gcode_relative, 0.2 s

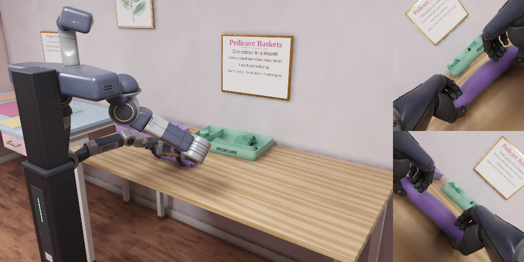R 545 -90 28, 42 3 -91, 89 16 42, 27, tips 15 26 124, 21 69 125, 4 66 125, -13 66 121, -28 67 109. L 547 72 27, 42 -4 -91, -89 17 -42, 24, tips 15 -28 125, 21 -67 126, 4 -66 126, -12 -66 122, -27 -67 109. Base. Camera -721 -1156 751, 75 58 -32, 61 -79 -2

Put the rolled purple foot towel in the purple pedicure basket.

T1 G91 G1 X1.3 Y0.3 Z-0.1 A0.0 B0.0 C0.0 S18.9
T1 M100 (thumb) 0.1 2.9 0.1
T1 M100 (index) 0.0 -1.7 0.1
T1 M100 (middle) 0.1 -2.4 0.1
T1 M100 (ring) 0.0 -2.9 -0.1
T1 M100 (little) -0.1 -4.1 0.0
T2 G91 G1 X1.7 Y0.3 Z-0.9 A0.0 B0.0 C0.0 S13.3
T2 M100 (thumb) 0.1 -2.8 -0.9
T2 M100 (index) 0.1 3.6 -0.8
T2 M100 (middle) 0.0 2.7 -0.7
T2 M100 (ring) 0.0 3.5 0.2
T2 M100 (little) -0.1 3.0 0.0
